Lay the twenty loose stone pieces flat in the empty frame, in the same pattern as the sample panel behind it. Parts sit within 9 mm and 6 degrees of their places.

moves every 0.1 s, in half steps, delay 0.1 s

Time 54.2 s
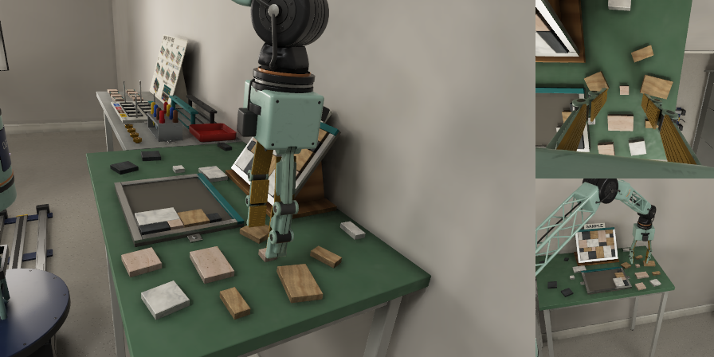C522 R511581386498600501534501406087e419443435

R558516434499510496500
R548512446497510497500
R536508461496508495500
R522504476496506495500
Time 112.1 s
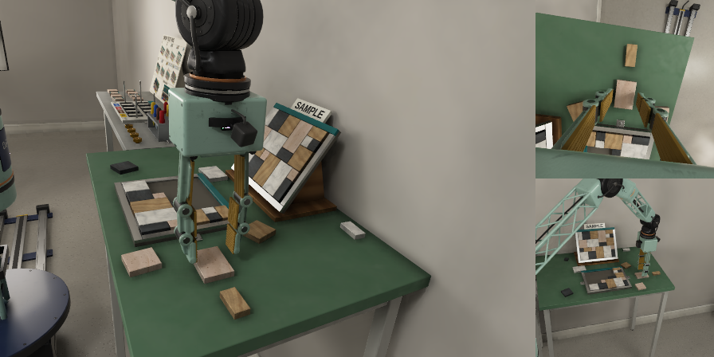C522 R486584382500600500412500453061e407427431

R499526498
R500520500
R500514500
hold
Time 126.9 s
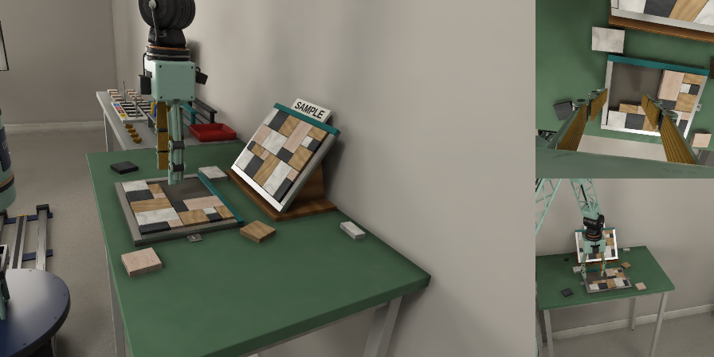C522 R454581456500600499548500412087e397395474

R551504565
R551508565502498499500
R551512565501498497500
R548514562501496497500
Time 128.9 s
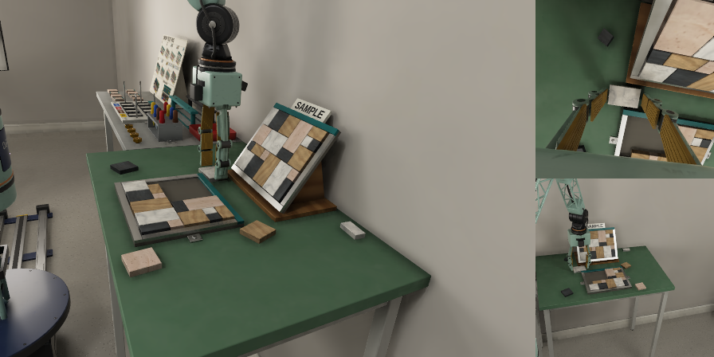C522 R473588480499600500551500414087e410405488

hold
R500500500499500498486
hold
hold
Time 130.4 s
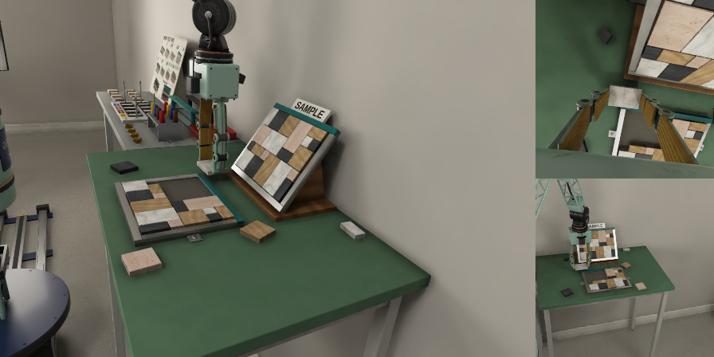C522 R471581475500600500550500413076e404399484

R463494401
R462500399498502501500
R463506407496502501500
R466510416
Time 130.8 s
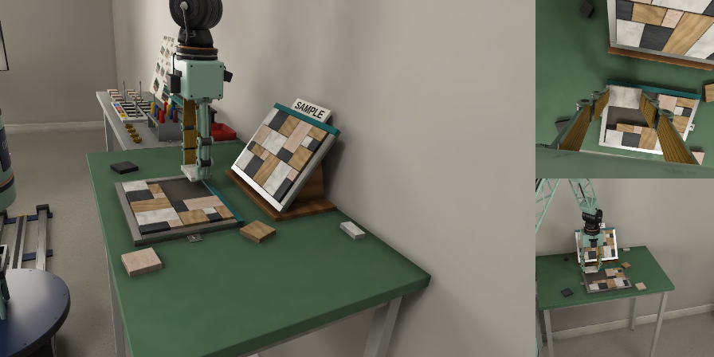C522 R464580454501600501549501413076e399398470

R474508435496504501500
R482504453
R491500473
R496500487
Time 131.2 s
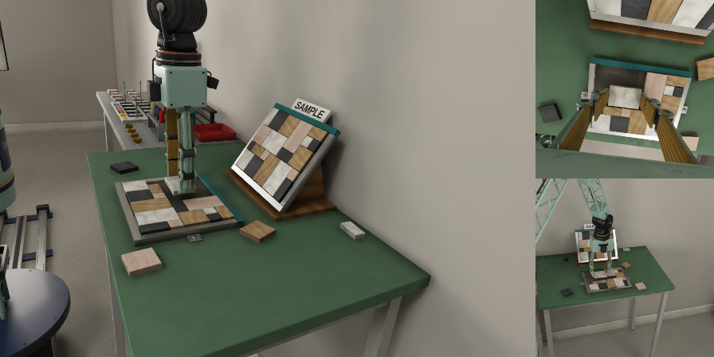C522 R459581442500600501547501412076e397398463

R498500494
hold
hold
hold
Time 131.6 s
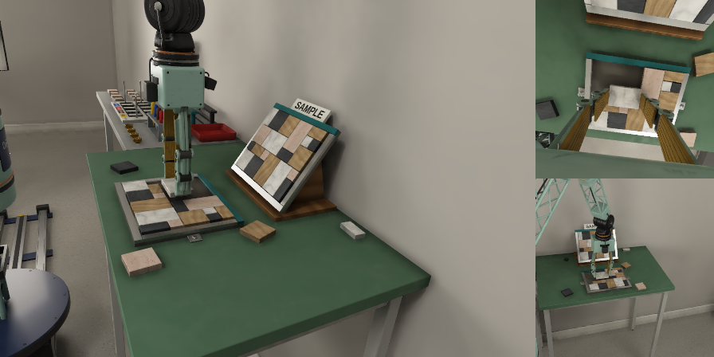C522 R458581441500600500547500412076e397398463

R500508500
R500516500
R501518497
R499512496
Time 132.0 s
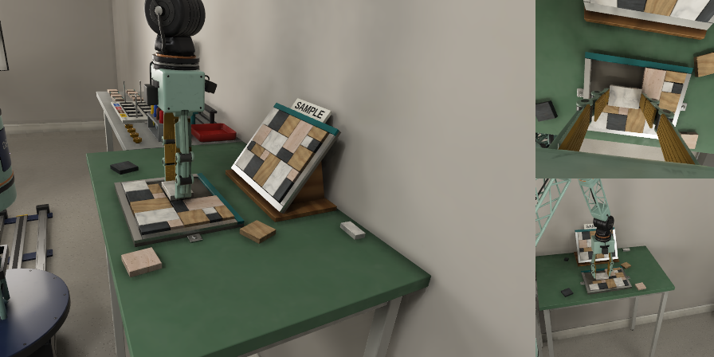C522 R459584441500600500547500412076e399400463

R499508496
R499506498500500500514
R499502498500500500510
hold
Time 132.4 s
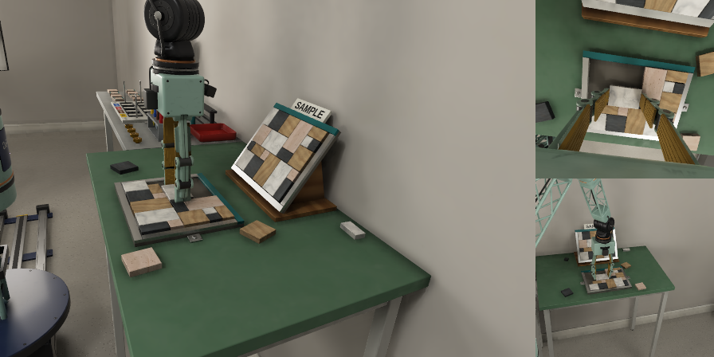C522 R458585440500600500547500412081e400401462

hold
hold
hold
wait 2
R500488500
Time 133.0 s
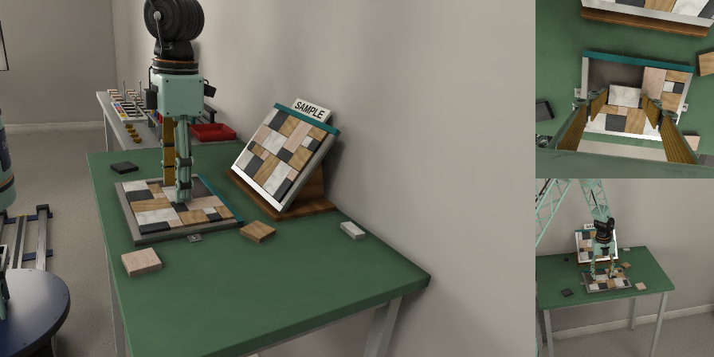C522 R458585440500600500547500412087e399401462

R504478499500504500474
R519476487500516500500
R538484475500530500500
R552492466500536500500
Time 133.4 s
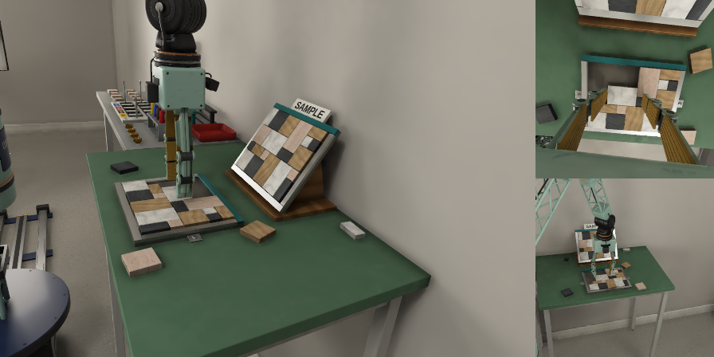C522 R462581438500600500537500407075e399400462

R560496463500538500500
R561498463499538498500
R561500461499538498500
R557500462499538498500
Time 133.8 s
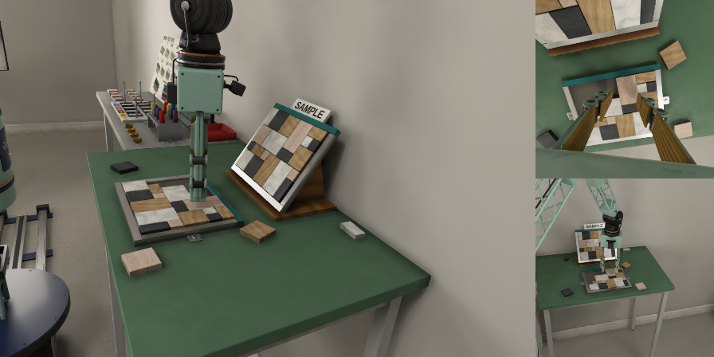C522 R474580430499600501510501400061e403406458

R559502462499538498500
R559504462497538497500
R559504462497538497500
R559508462497536497500
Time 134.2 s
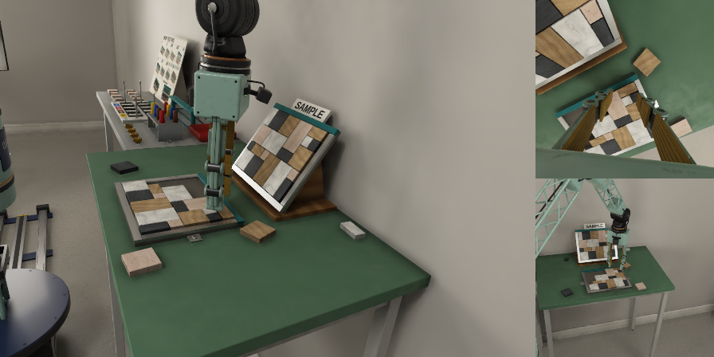C522 R487581422499600501482500402061e409414454

R559510462499536498500
R559510462499538496500
R560510463499538496500
R549508469497538497500
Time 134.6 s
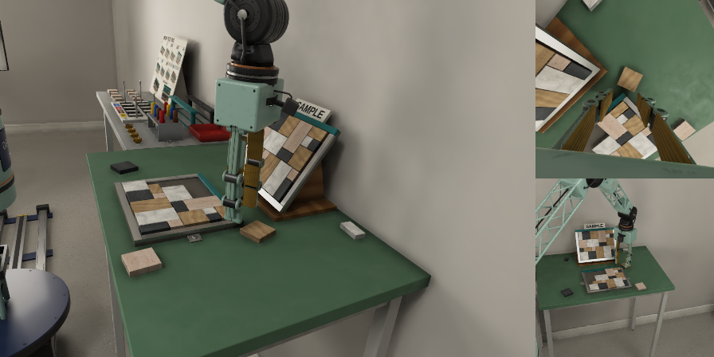C522 R499582414499600501456500410061e415425450

R540506474497536497500
R524502484499528496500
R514500491499520496500
hold
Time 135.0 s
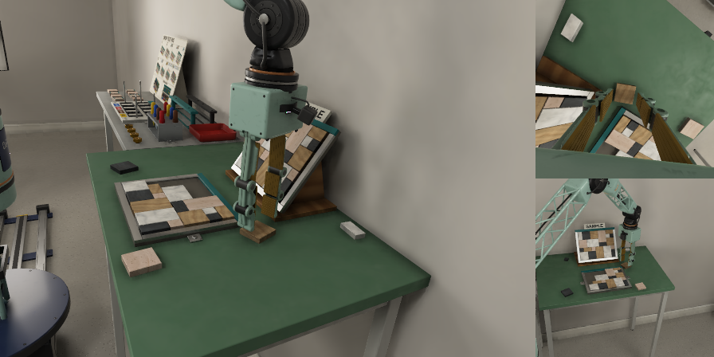C522 R505583410499600501438500422061e417429448

hold
hold
hold
R499510498
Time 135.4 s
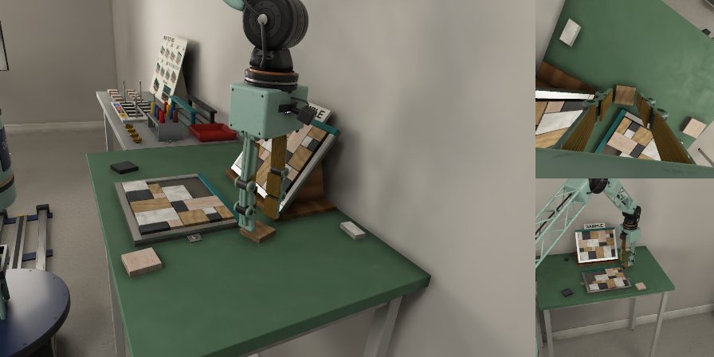C522 R505583410500600500437500422061e417429448

R499520498
R500526500
R500520500
R500512500
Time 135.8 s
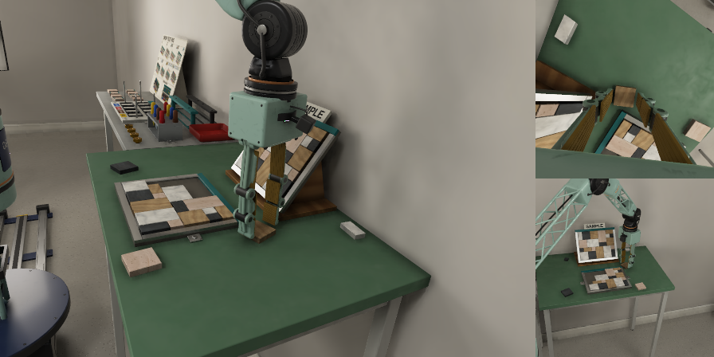C522 R505588410500600500437500422061e419432448

hold
hold
R500500500500500500486
R500500500
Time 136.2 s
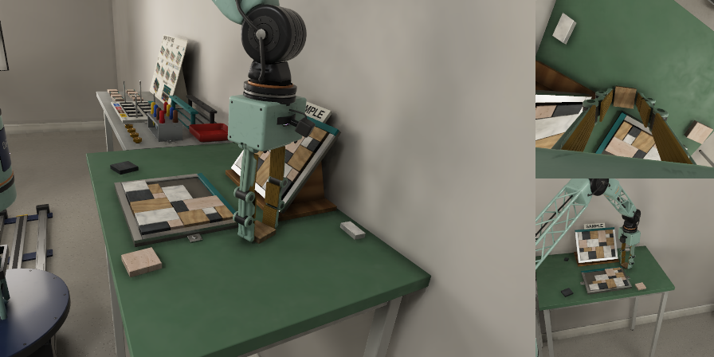C522 R505588410500600500437500422061e419432447

hold
hold
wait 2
R500484500500500500495
R497468503500502500500
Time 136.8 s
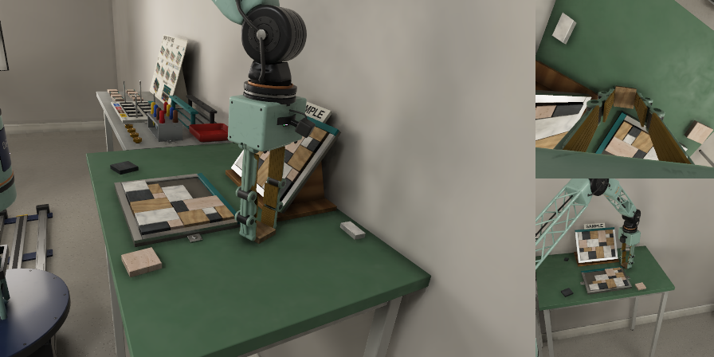C522 R505588410500600500437500422050e418431448

R485460513500508500500
R471464528500514500500
R454476547501516502500
R443480557501516502500
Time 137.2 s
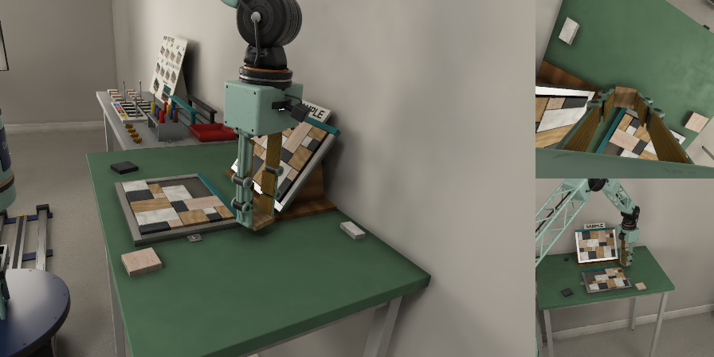C522 R501581414501600500432501427050e414422451

R438490562501516504500
R437496563501516504500
R437502563501518504500
R437504563503518503500
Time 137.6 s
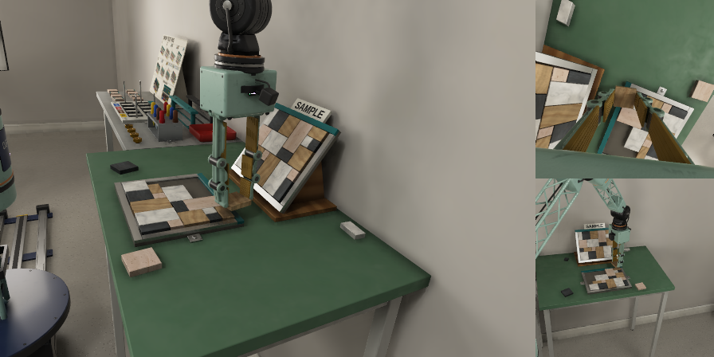C522 R488580427502600499424500436050e408411459

R439506564503516503500
R440508560503516503500
R451508550501518504500
R464504537503516503500
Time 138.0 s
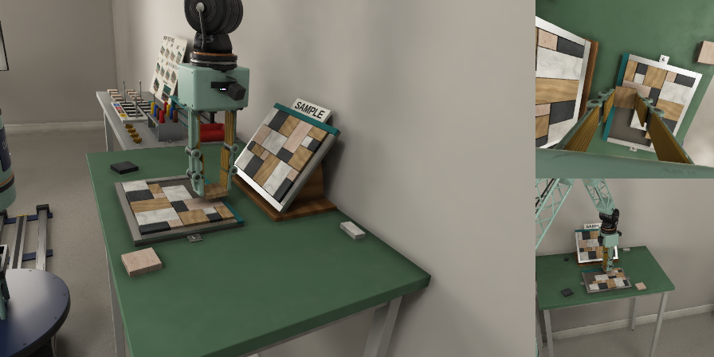C522 R475581439502600499416501446050e404404465

R480502521503512503500
R490500509503508503500
hold
R498500501501502502500
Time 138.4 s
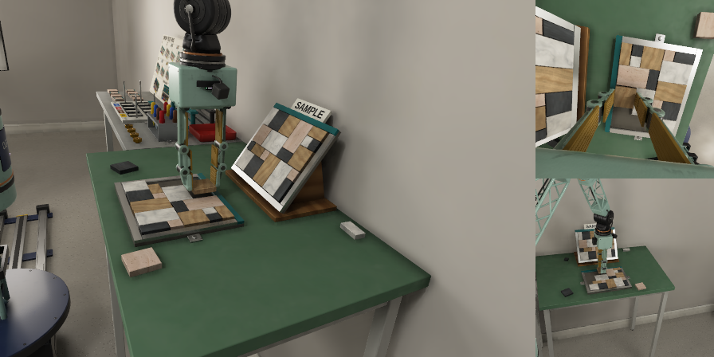C522 R471581444500600500412500453050e403403466

hold
hold
R500508500
R500514500
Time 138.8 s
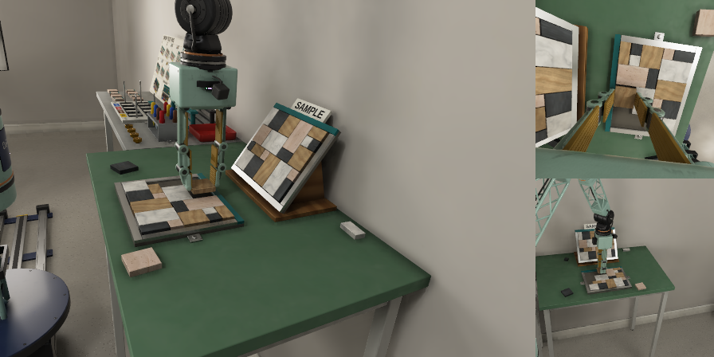C522 R471581444500600500412500453050e403403466

R501518497
R501514497
R501508497
R502504499499500498514
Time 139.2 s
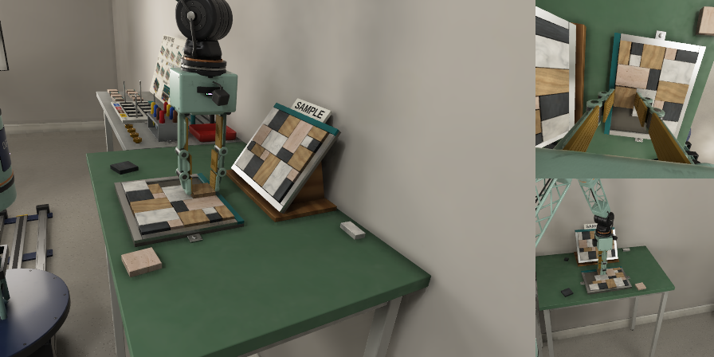C522 R471585443499600500412500453050e405405465

R500500500499500498510
R500500500
hold
hold
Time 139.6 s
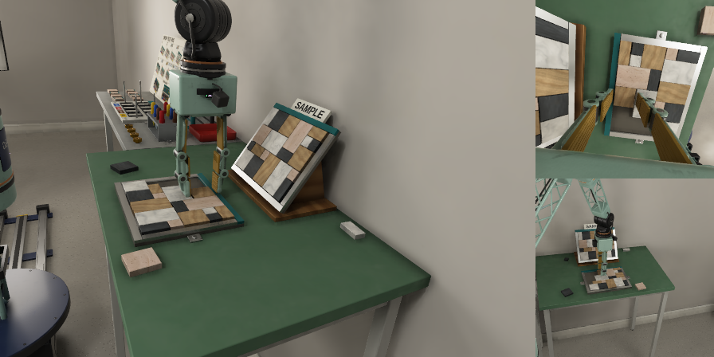C522 R471585443500600500412500453061e405405465

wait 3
R500488500
R497478503500498500474
R490476522500486500500
R481486544498472501500
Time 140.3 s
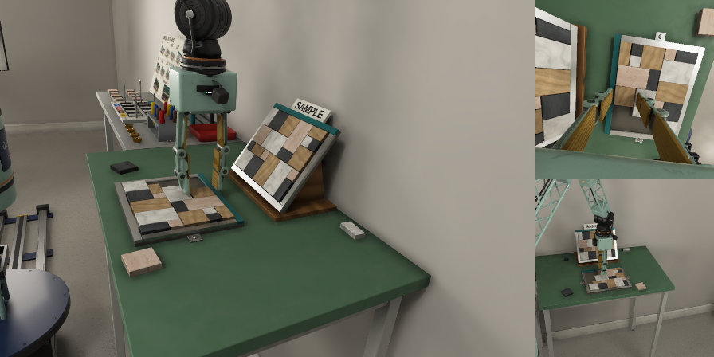C522 R471582444500600500412500452061e403403467

R473492572497464499500
R467494593497464499500
R474498607498464501500
R485500613501464502500
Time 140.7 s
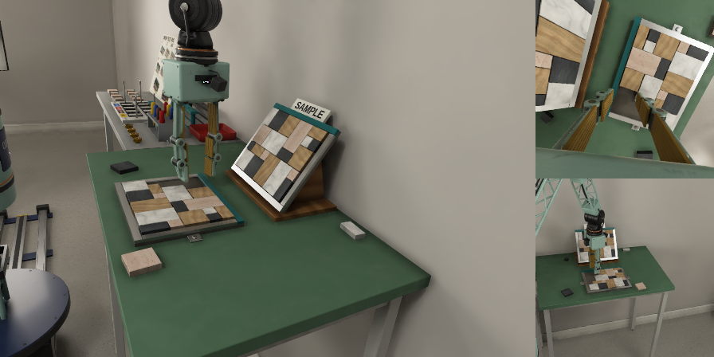C522 R465581459502600498427500432045e400397479

R502502613501464502500
R517500610502466499500
R537500606502466499500
R552500599502464499500
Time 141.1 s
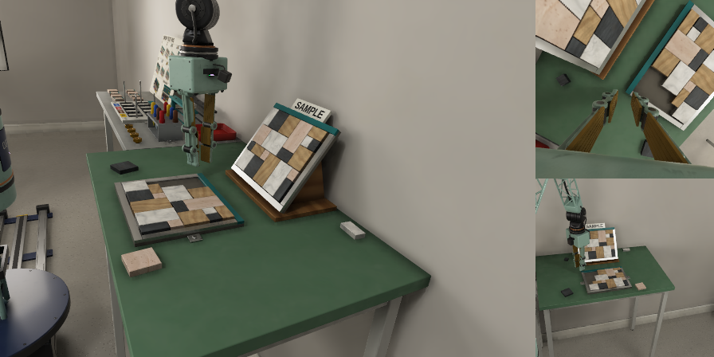C522 R466581483503600497446499416035e402396493

R568506591502464499500
R578512582502464499500
R581514566503464497500
R575514555503464497500
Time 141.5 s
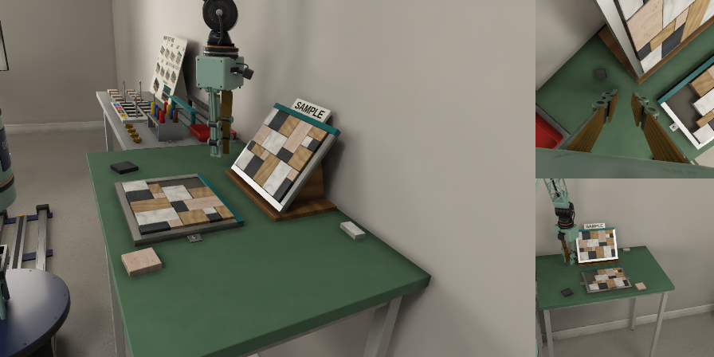C522 R480582501504600497470498405035e409403504

R559508539504466494500
R547506527503466495500
R527502512503472495500
R516500505503482495500
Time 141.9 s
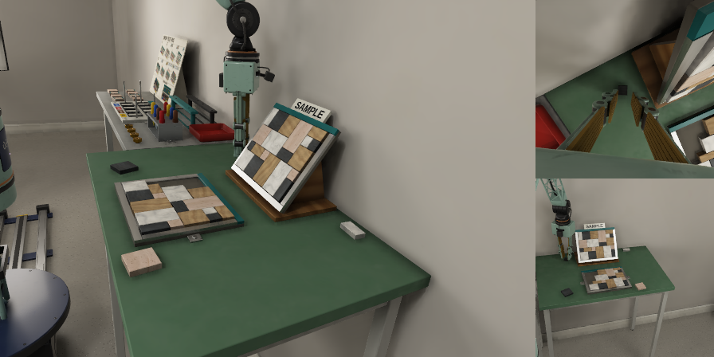C522 R492583508505600498495499400035e413407507

R507500502503492495500
hold
hold
R499500498500500500500
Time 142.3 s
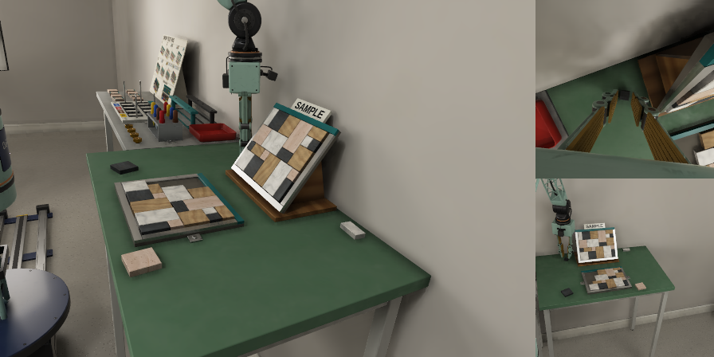C522 R493583509507600500501500400035e413407507

hold
hold
R500512500
R500522500500502500500
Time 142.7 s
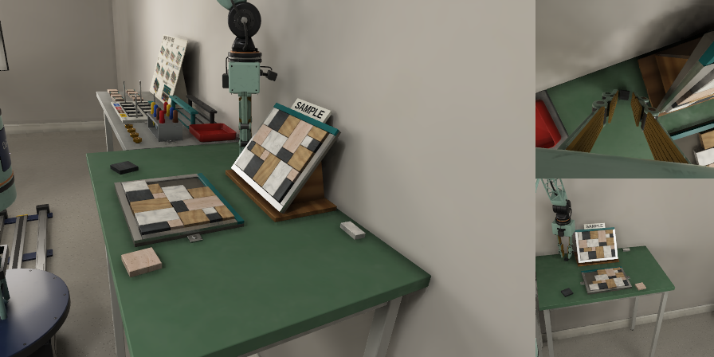C522 R493584509507600500501500400035e413408507

R500526500
R499520498
R500510500
R500506500
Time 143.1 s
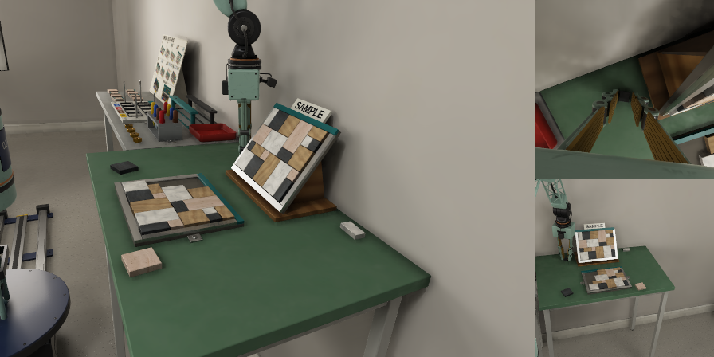C522 R493588509507600500500500400035e415410507

hold
R500500500500500500486
hold
hold
hold
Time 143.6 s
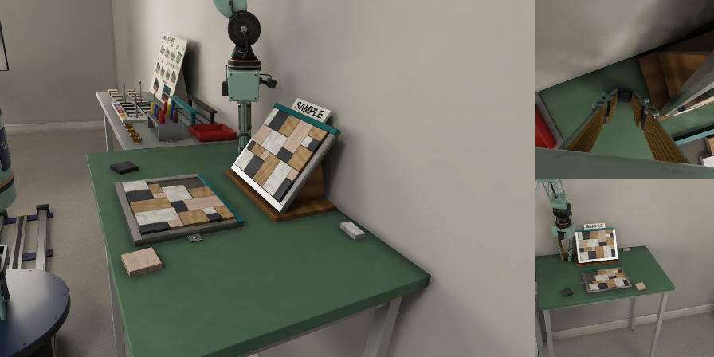C522 R493588509507600500500500400032e415410507

hold
hold
R500500500500500500495
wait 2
R500484500
R497470497
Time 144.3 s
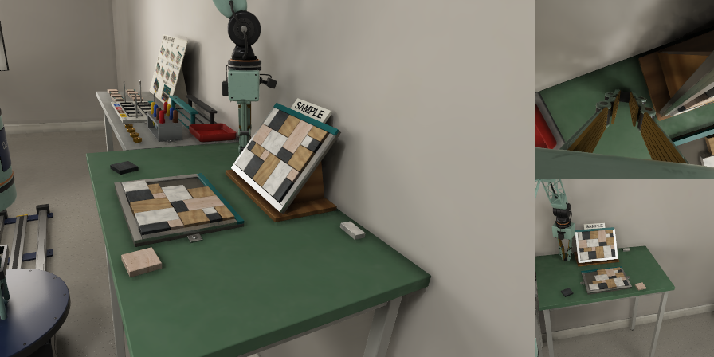C522 R493588509507600500500500400024e415410507

R483460487500494500500
R467466475500488500500
R446474457501484502500
R426482440501484502500
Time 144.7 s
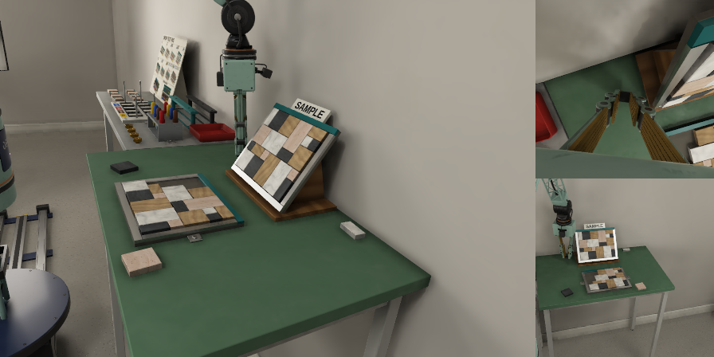C522 R487580504508600500507499400024e408402504

R418492430501484502500
R415496427501484502500
R418498424499484504500
R417502422499484504500
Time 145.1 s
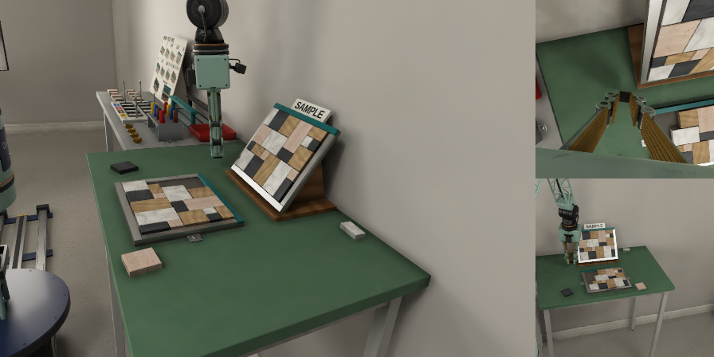C522 R469579489509600502519500402024e400395493

R421500421497486505500
R422502418497486503500
R426504415497484505500
R431506413499484503500
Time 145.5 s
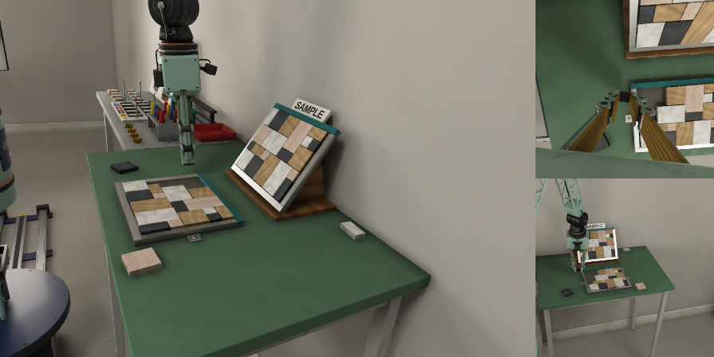C522 R453580472508600503530500405024e394390481

R439508417499484504500
R450510426497484503500
R463508440497484503500
R475504456497486503500
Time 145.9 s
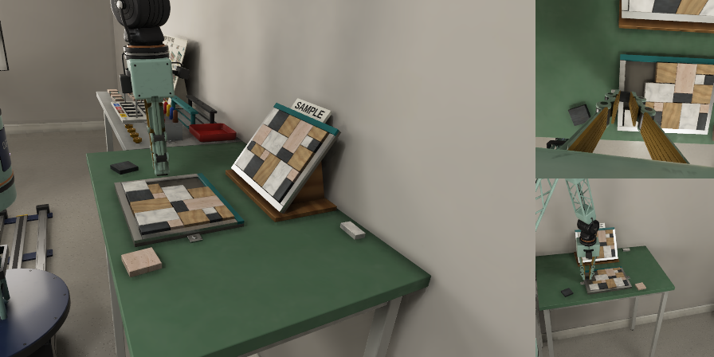C522 R443581456507600504541501409024e390390469

R487502473497488503500
R495502485498492501500
R498502494498496501500
R499500498
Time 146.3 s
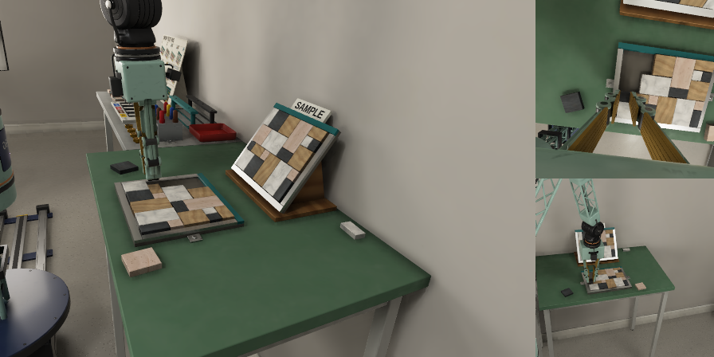C522 R441581452506600504547500412024e389390467

hold
hold
R500508500
R500514500
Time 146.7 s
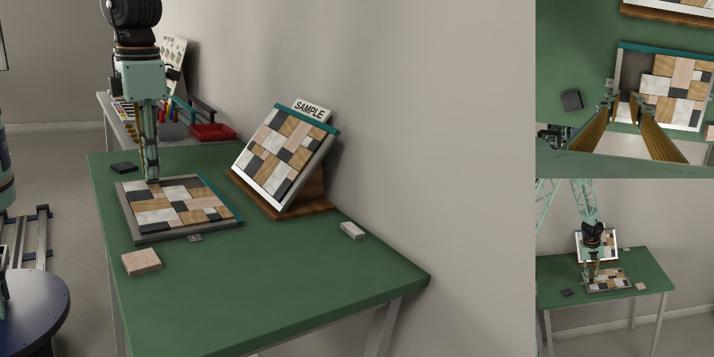C522 R441582452506600503547500412024e389390467

R499516498
R497512499
R497508499
R498504501500500500514
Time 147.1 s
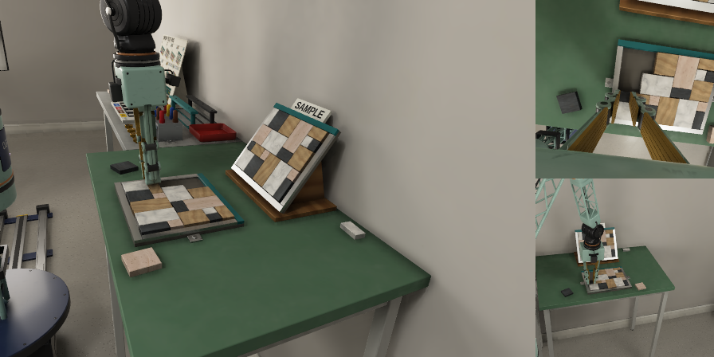C522 R440585452506600503547500412024e391392466

R500500500500500500510
hold
R500500500
hold
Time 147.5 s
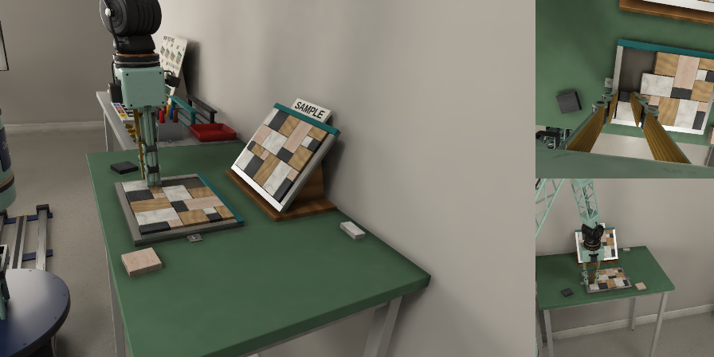C522 R440585452506600503547500412035e391392466

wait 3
R500488500
R501478496500500500526
R505476477
R512488452499498503500
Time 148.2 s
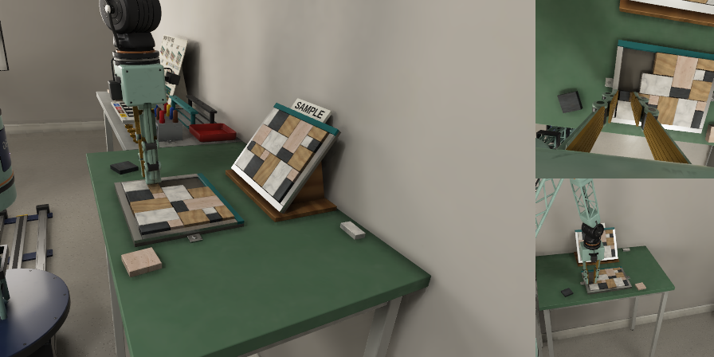C522 R440582452506600503547500412035e389390466

R518496427499496503500
R520498409499496503500
R522498400499496503500
R523500398
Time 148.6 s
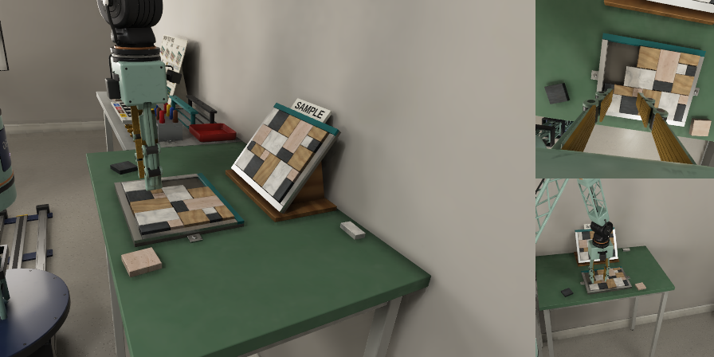C522 R444580436505600503549501413061e389393456

R524502400496498501500
R523500398496498501500
R524500400496496501500
R522502400
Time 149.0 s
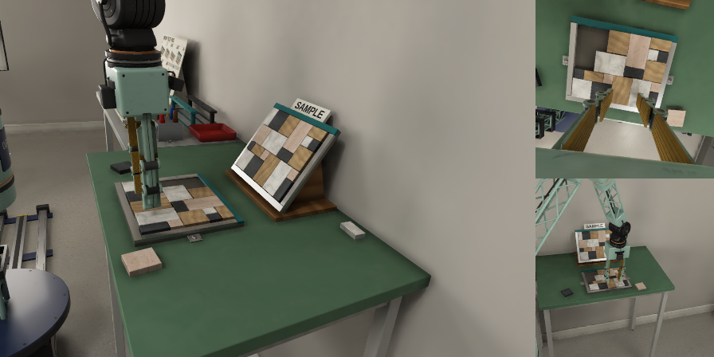C522 R449580415502600504551502414061e389399444

R524506400494498500500
R522510402494498500500
R522514406494496500500
R518512414
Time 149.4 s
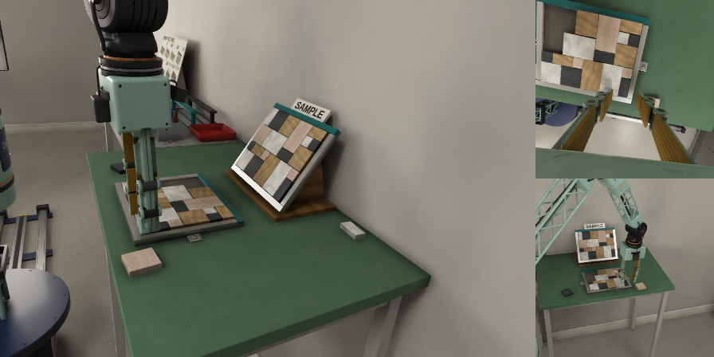C522 R454582394501600503553502415061e391407433

R517508431494498500500
R512506452494496502500
R510502472
R503502484
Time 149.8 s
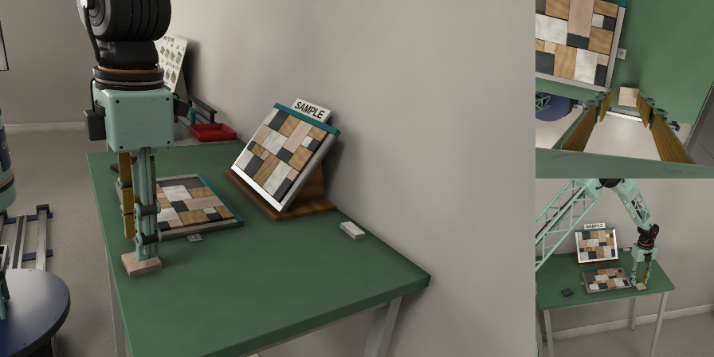C522 R457583381499600502555502417061e392413428

hold
hold
hold
hold
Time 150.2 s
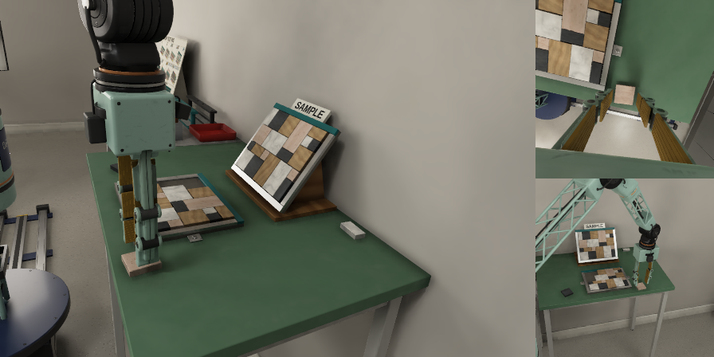C522 R457583380500600500555500417061e392412428

R500510500
R500520500
R500526500
R500520500
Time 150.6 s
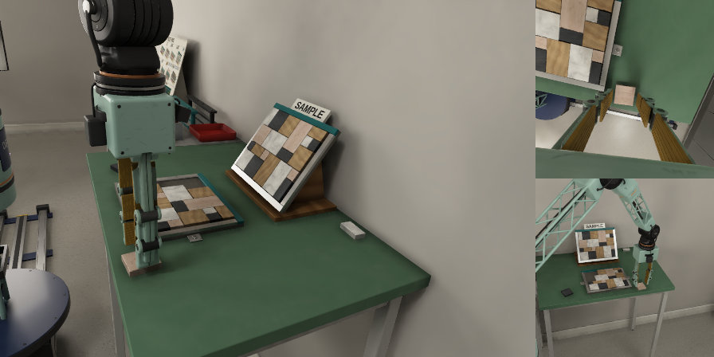C522 R457586380500600500555500417061e393414427

R500512500
hold
hold
R500500500500498500486
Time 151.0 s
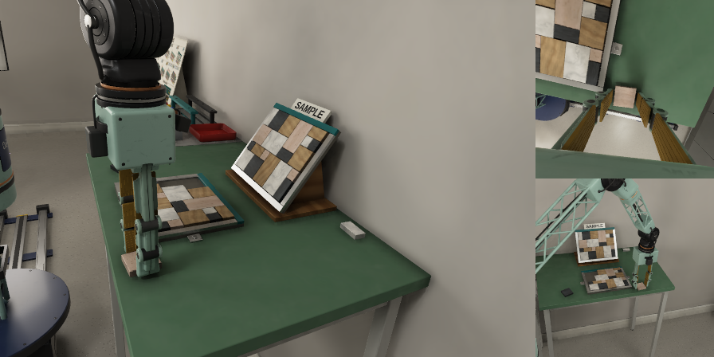C522 R457588380500600500555500417061e394415426

hold
R500500500500500500500
hold
hold
